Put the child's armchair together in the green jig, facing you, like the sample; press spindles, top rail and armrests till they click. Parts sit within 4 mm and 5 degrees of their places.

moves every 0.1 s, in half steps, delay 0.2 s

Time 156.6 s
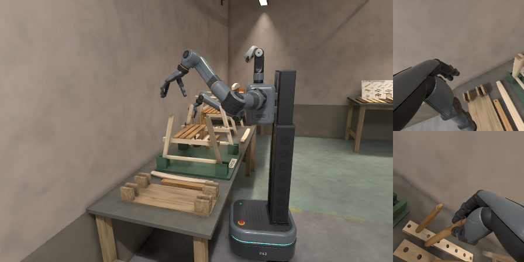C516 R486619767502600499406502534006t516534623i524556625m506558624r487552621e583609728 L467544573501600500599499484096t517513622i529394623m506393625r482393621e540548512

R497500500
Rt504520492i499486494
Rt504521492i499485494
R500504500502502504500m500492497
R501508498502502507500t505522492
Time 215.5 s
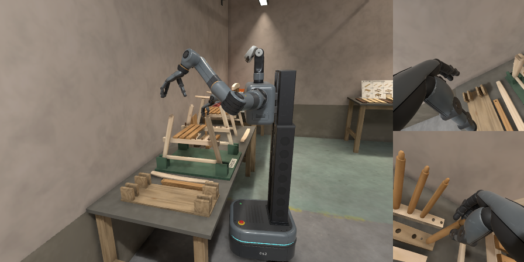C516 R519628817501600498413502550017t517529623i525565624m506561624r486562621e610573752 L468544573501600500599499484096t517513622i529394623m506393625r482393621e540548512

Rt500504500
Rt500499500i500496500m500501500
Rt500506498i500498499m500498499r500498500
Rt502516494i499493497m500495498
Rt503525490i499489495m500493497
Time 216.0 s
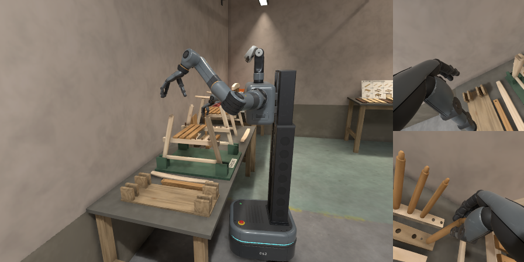C516 R519628817501600498413502550010t517533624i525561625m506558624r487557621e610573752 L468544573501600500599499484096t517513622i529394623m506393625r482393621e540548512

Rt503519494i499490497m500495498
R500488500t502517494
R500468500i499489496m500495498
R497456500i499488496
R494454500t503517493
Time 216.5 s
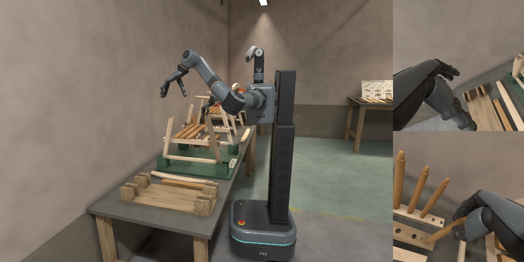C516 R519628817501600498413502550006t517537623i525562624m506557624r487555621e611573752 L467544573501600500599499484096t517513622i529394623m506393625r482393621e540548512

R483466501t503519492i499487495m500494497
R468482504t504522491i499485495m500493497
R451496508500500503500i499485494
R436504511502500504500
R431506510502500504500t504523490i499484494m500492496
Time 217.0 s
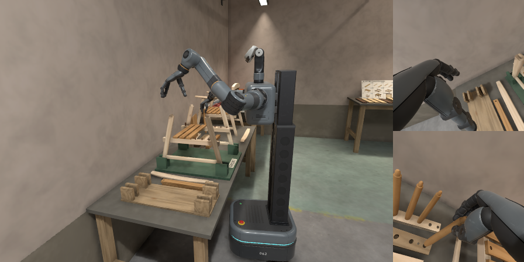C516 R515619818501600498413502550006t516537622i525562624m506557624r487555621e607569753 L468544573501600500599499484096t517513622i529394623m506393625r482393621e540548512

R435508508503500505500
R452506504
R477504502
R497500500
hold
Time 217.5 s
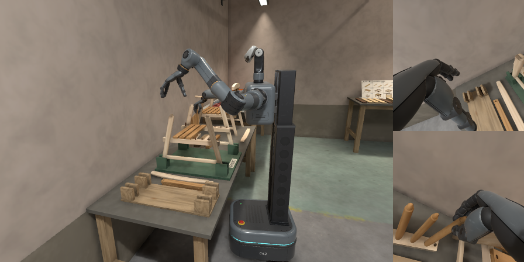C516 R498620820498600500413498550005t516537622i525561624m506557624r487555621e590573752 L467544573501600500599499484096t517513622i529394623m506393625r482393621e540548512

hold
hold
R503508500503500503500
R506514500505500504500
R506512500
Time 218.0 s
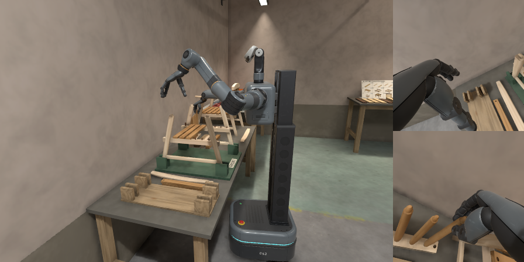C516 R498620820497600500413498550005t516537622i525561624m506557624r487555621e590574752 L468544573501600500599499484096t517513622i529394623m506393625r482393621e540548512

hold
hold
hold
Rt505522491
R500498500
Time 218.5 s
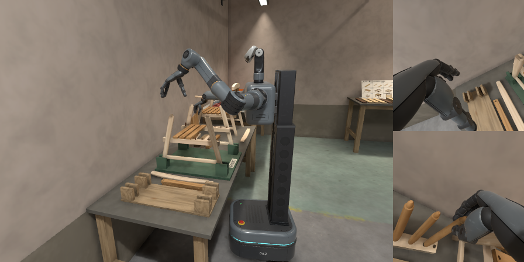C516 R499623820496600502413495550005t516537622i525561624m506557624r487555621e592575752 L467544573501600500599499484096t517513622i529394623m506393625r482393621e540548512

R498498499
R496500499
hold
hold
hold
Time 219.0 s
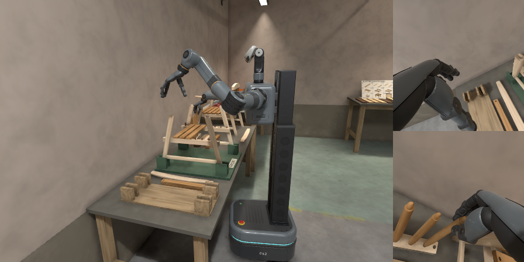C516 R498623820496600502413495550005t517537623i525561624m506556624r487555621e592575752 L468544573501600500599499484096t517513622i529394623m506393625r482393621e540548512

R501498498
R503500497
R504508498
R503514500
R500510500
hold
